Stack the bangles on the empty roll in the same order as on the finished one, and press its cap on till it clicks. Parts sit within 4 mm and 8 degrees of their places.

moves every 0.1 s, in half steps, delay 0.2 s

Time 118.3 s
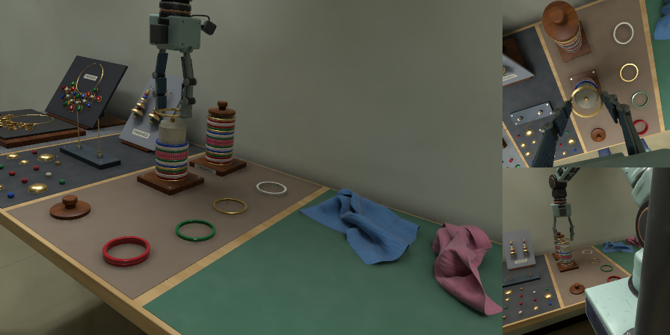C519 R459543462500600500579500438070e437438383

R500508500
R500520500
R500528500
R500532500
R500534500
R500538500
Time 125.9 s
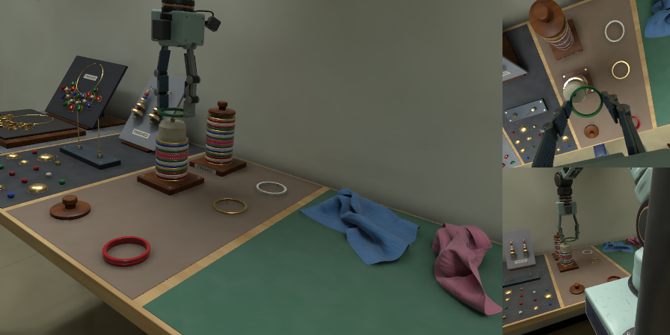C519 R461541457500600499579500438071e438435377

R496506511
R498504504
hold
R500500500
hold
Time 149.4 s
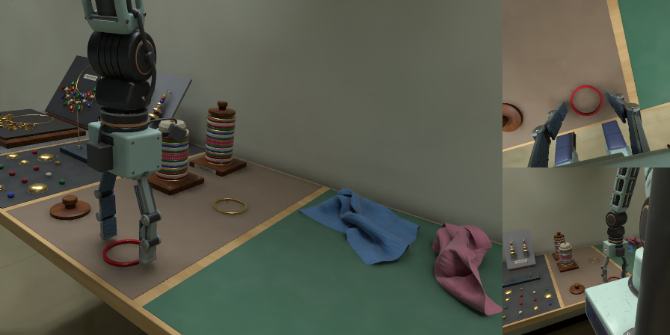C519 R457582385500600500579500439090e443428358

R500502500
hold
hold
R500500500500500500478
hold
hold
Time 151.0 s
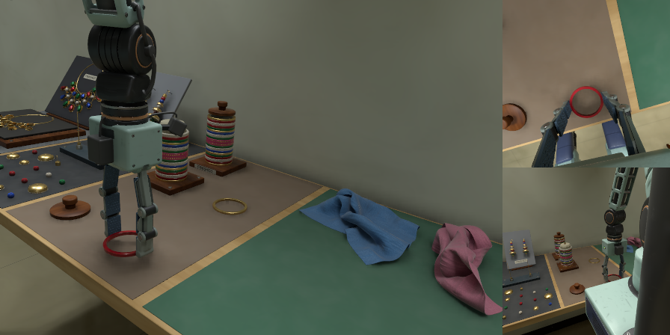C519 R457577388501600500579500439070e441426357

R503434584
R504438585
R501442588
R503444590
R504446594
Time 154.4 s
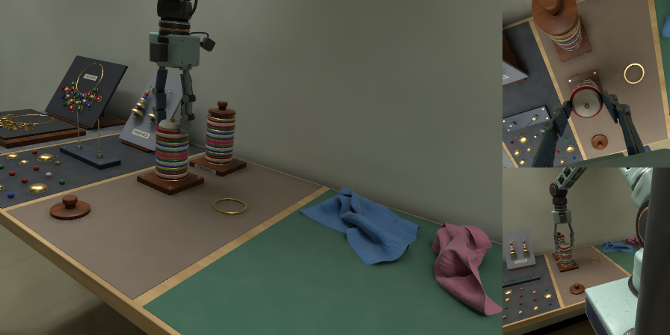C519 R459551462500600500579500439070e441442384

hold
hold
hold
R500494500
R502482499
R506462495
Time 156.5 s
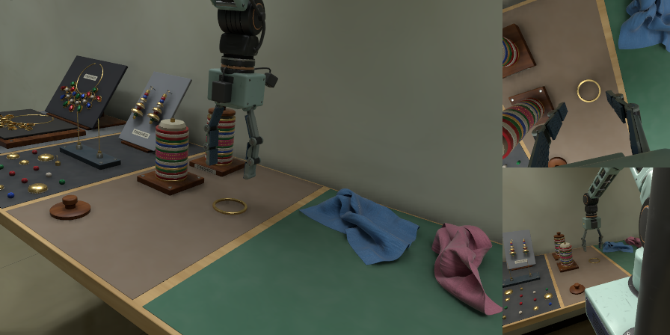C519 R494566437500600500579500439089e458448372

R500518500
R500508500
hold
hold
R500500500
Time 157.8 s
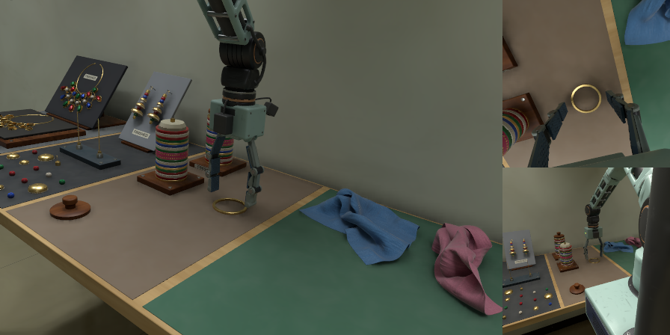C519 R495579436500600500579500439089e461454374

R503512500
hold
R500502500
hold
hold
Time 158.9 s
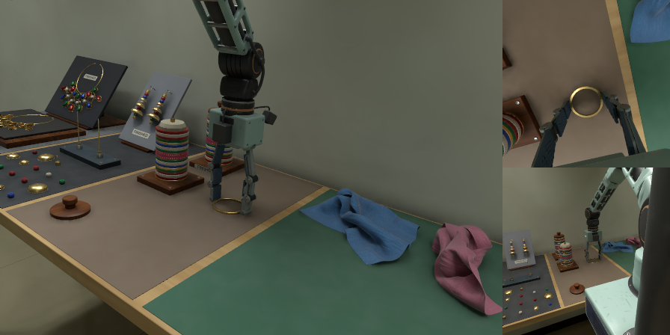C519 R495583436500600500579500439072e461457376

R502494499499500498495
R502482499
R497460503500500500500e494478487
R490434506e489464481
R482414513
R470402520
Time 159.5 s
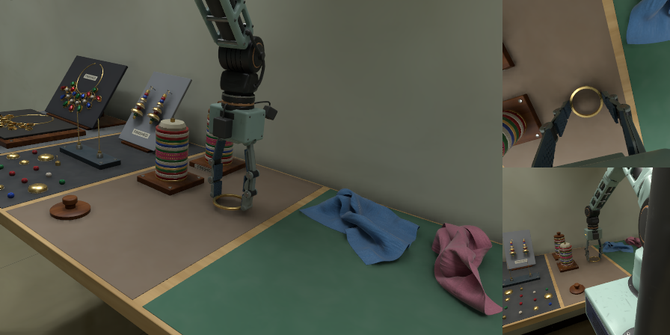C519 R495579436500600500579500439071e461454374

R459402529
R453408535
R446416541
R437426546
R428440554
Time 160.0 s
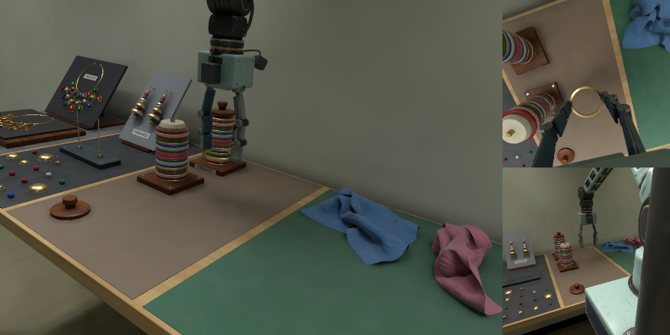C519 R486554442500600500579500439071e452441372

R423456558
R425478556e474502528
R432498550
R449512538
R468514524
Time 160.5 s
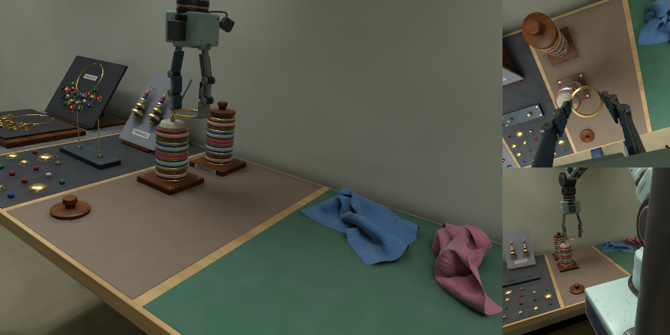C519 R467540456500600499579499439071e442437377

R486510512
R495504504
R498502501
hold
hold
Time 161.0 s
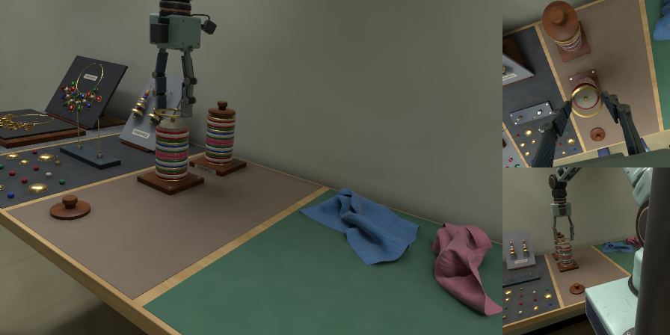C519 R459542462500600500579500439071e439439382

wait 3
R501512502
R501522502
R500528503
R498528501
R500524500
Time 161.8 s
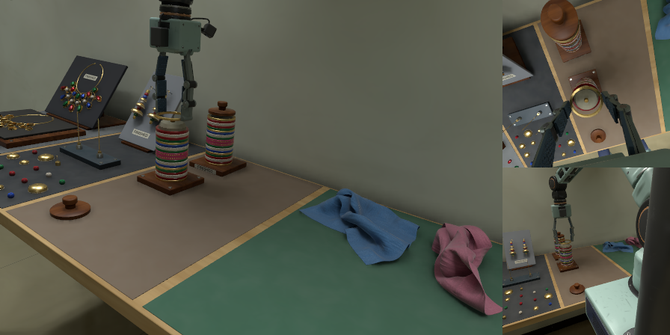C519 R459545462500600500579500439071e440440383

R500516500
hold
hold
hold
R502500499500500500518
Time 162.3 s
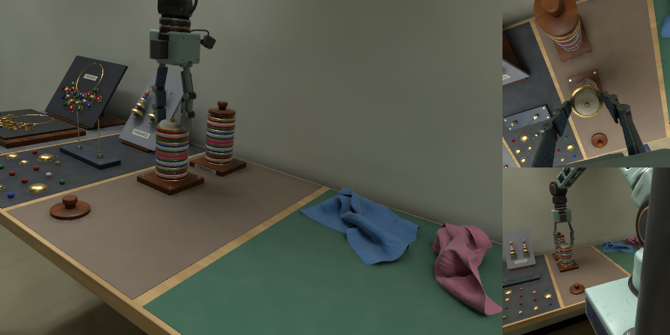C519 R459550462500600500579500439071e441442384

hold
hold
hold
hold
hold
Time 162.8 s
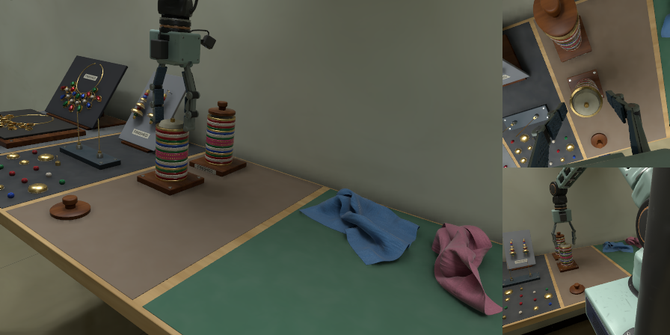C519 R459550462500600500579500439090e441442384

R496500495
R490500488
R478502474
R465506456
R452514441
R443522430
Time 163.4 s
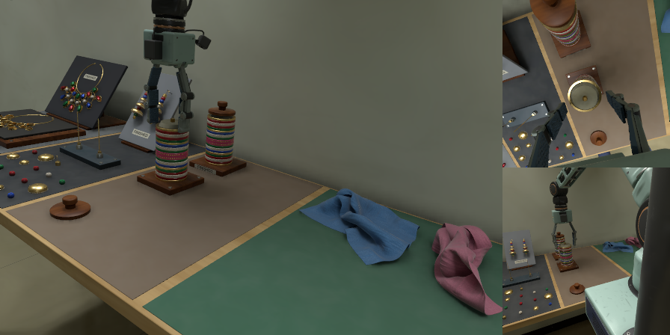C519 R456550458500600500579500439090e440439382

R439530426e479464466
R441534424e480470470
R442538426e478474477
R442538429e477478483
R440540430e477482488
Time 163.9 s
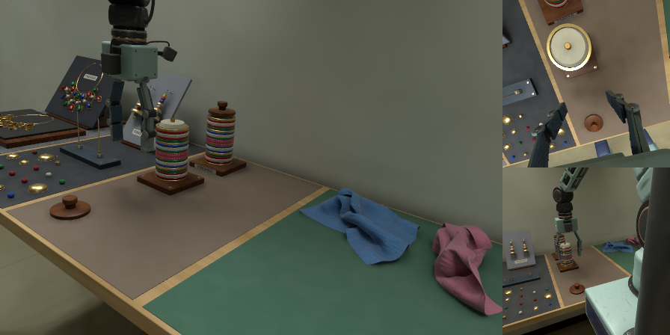C519 R440557439500600500579500439090e433429373

R443542430e478486495
R450540438e480490501
R457536447e484496506
R469526463e488498508
R481518477e492500506
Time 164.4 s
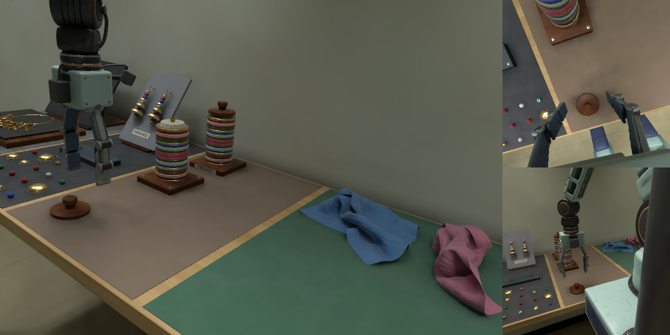C519 R426568420500600500579500439090e427424371

R490510488500500500500e497502505
R496506495
hold
hold
hold
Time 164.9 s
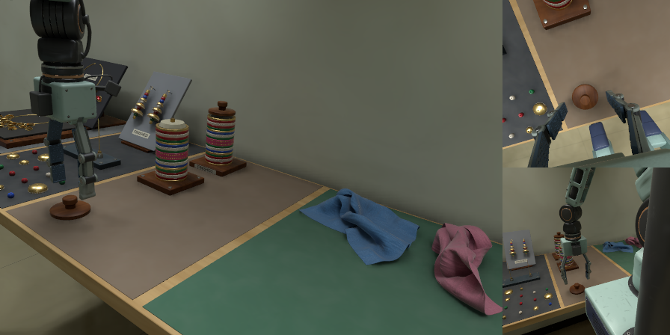C519 R422572416500600500579500439090e425424372

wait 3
R494510500500500500460
R490522501500500500460
R493530501500500500460
R498532501
R500524500500500500460
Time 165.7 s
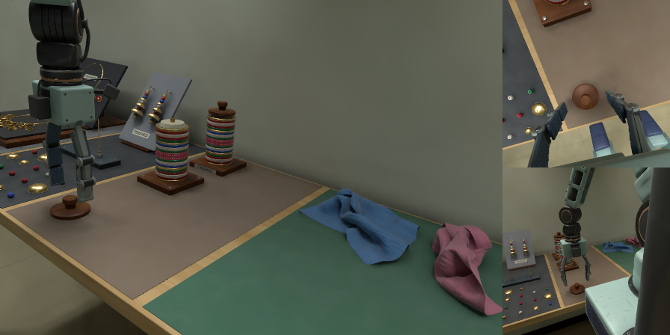C519 R421574416500600500579500439090e425425374

R500516500500500500467
hold
R500502500
hold
hold
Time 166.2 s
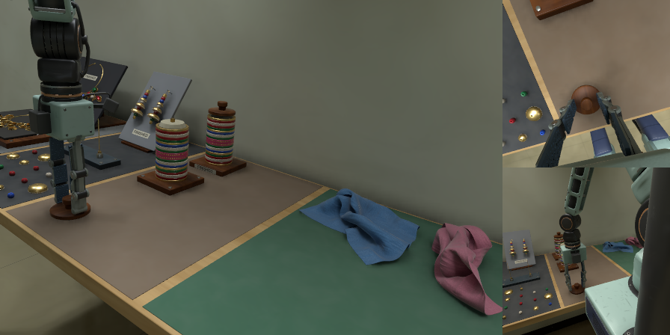C519 R420580416500600500579500439050e425429379

hold
hold
R500500500500500500469
hold
hold
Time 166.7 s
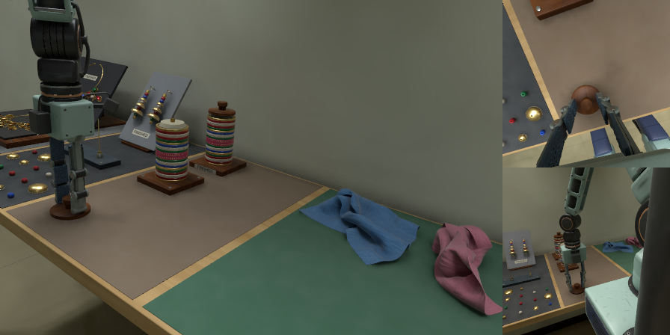C519 R420580416500600500579500439046e425429379

hold
hold
hold
R500494500
R501484502
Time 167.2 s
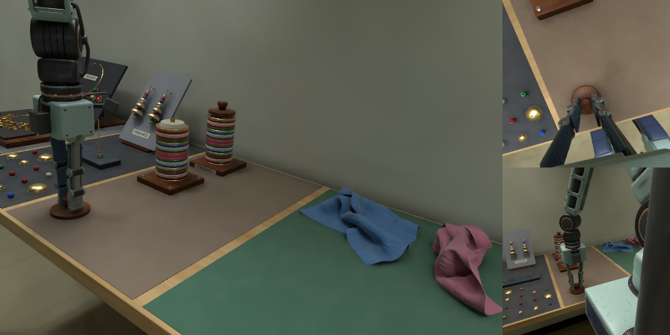C519 R420580416500600500579500439024e425429379

R508466509
R518446521
R530432535
R540426547
R545424553
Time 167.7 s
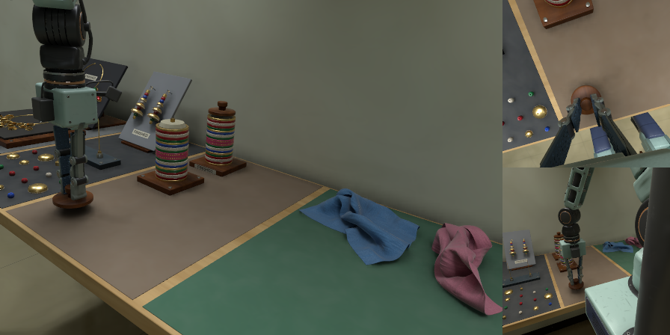C519 R422573418500600500579500439024e425425374

R548426556
R551430559
R552434561
R553438565e523516509
R556444568
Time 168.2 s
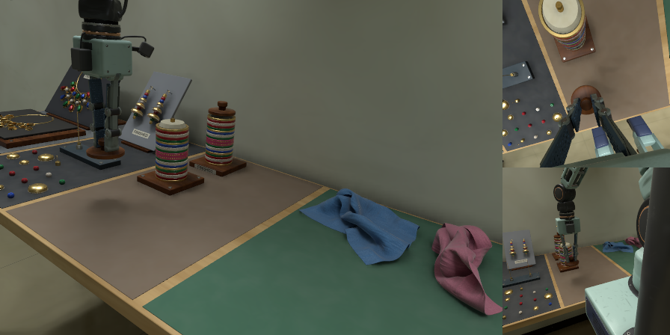C519 R434553432500600500579500439024e428423367

R560452570
R559460573
R558478569
R553494560
R539506546
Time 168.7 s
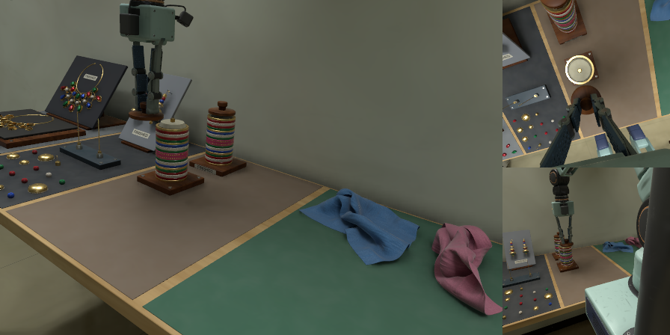C519 R449538451499600500579500439024e434429373

R522510529
R510508515
R505504506
hold
R501500502
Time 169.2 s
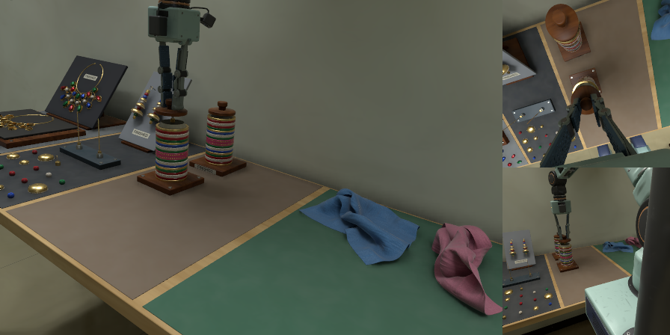C519 R458539462500600500579500439024e439438381

hold
R500500500
hold
hold
R500506500
R501512502
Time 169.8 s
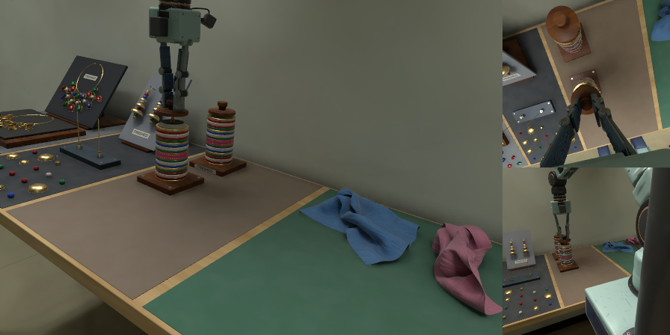C519 R459539462500600500579500439024e439438381

R501516502
R500516500
R500518500
R500518500
R500518500
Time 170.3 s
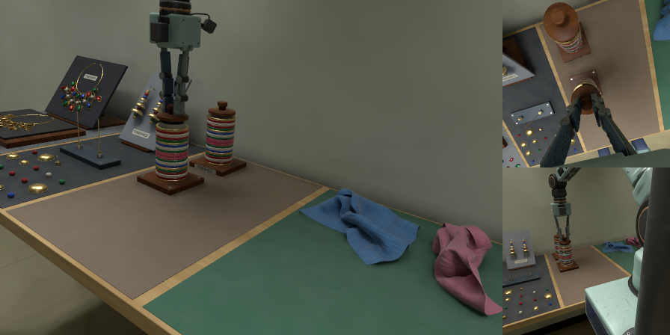C519 R459542462500600500579500439024e439439382

R500522500
R500528500
R501532502
hold
hold
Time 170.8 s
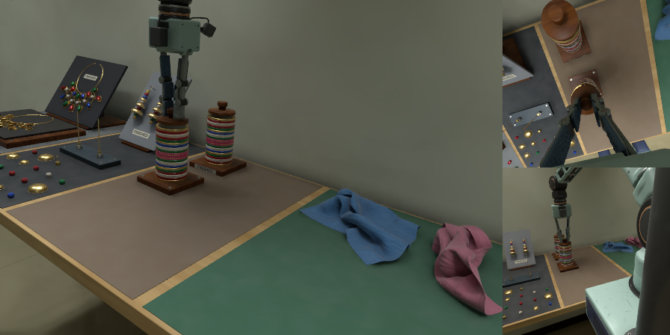C519 R459544462501600501579500439024e440439383

R500518500
R500508500
R500502500
R500498500
R500496500
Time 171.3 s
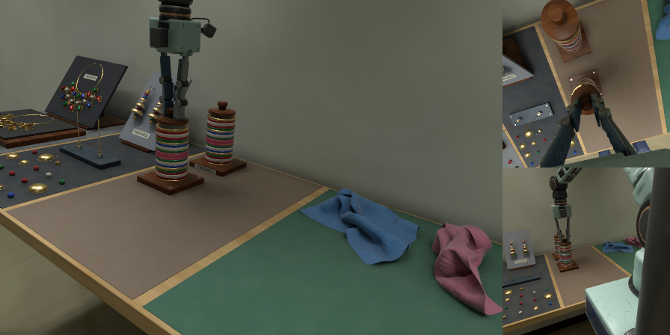C519 R459544462500600501579501439024e440439382

hold
hold
R500496500499500498540
R500496500499500498540
R500496500499500498540
R500500500498500501540
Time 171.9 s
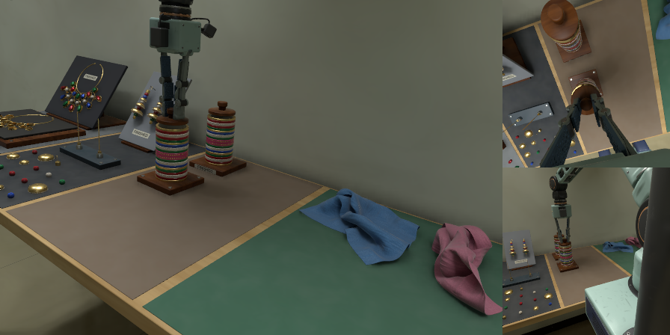C519 R459544462500600500579500439024e439439382

R500502500500500500540
R500502500500500500533
hold
hold
R500494500
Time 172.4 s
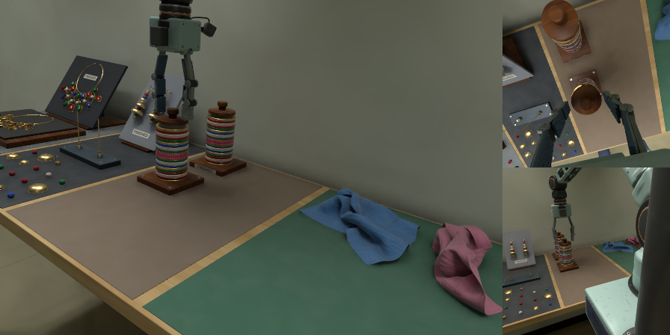C519 R459544462500600500579500439085e439439382

R499484498
R496468495
R491448489e493476477
R481434474
R469432458
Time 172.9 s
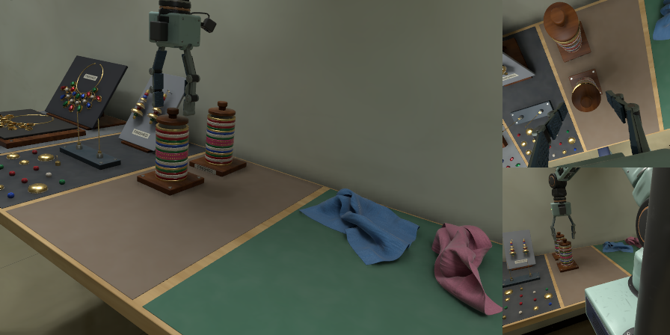C519 R459540462500600500579500439089e438438381

R457436447
R451446439
R451460439
R456474445
R467484458
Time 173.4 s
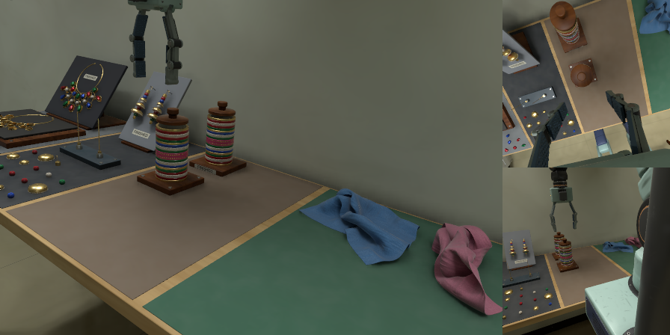C519 R450523450500600501579500439089e430425368

R479492476
R490498488
R496500495
R499500498
hold
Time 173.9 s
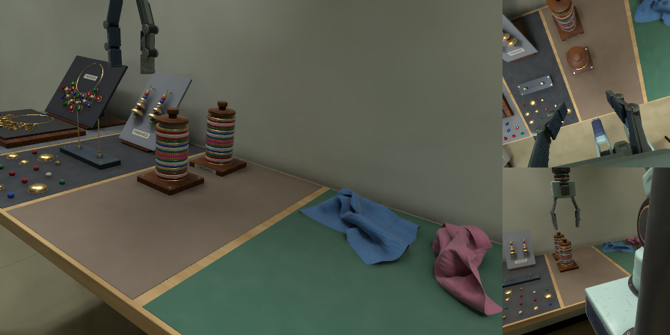C519 R442519441500600500579500439089e423418359

R500500500
hold
hold
hold
hold
